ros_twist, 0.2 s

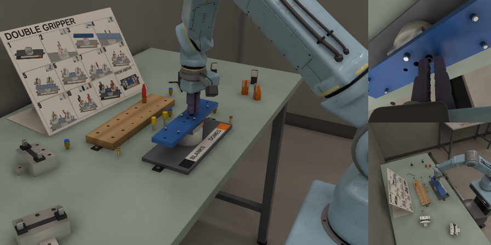R 530 -228 93, 0 0 -100, -36 -93 0, 6. Base. Camera 94 651 549, 41 -79 -45, -88 -47 2

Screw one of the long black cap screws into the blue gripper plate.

twist: {linear: {x: 0.001, y: -0.003, z: -0.008}, angular: {x: 0.00, y: 0.00, z: 0.16}}
gripper: {position: 0.001}
cmd_vel: {linear: {x: 0.000, y: 0.000}, angular: {z: 0.00}}
